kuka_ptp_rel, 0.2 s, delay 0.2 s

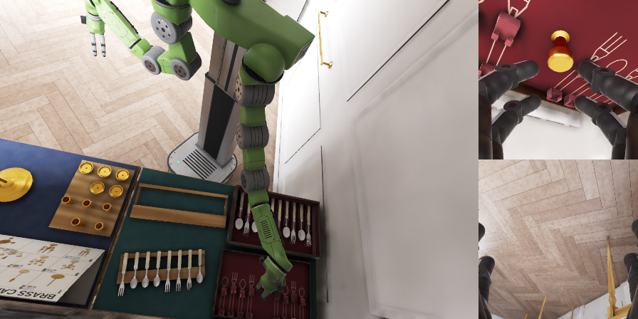R joints 76 -21 74 75 125 142 -13, 188 -618 226, 8 -30 -95, 49 84 -23, 126, tips 18 -74 147, 18 74 147, -18 74 147, -18 -74 147. L joints 54 40 5 52 150 85 77, 456 747 82, 18 39 -90, -91 43 0, 34, tips 19 25 147, 18 -25 146, -18 -25 147, -18 25 147. Torso joints 708. Base. Camera 618 411 1100, -46 -12 -88, -63 75 22

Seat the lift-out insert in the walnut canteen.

L: PTP_REL {A1 0.02, A2 0.95, A3 -1.49, A4 -1.89, A5 1.05, A6 -3.06, A7 1.31}
L: GRIP(34.5)
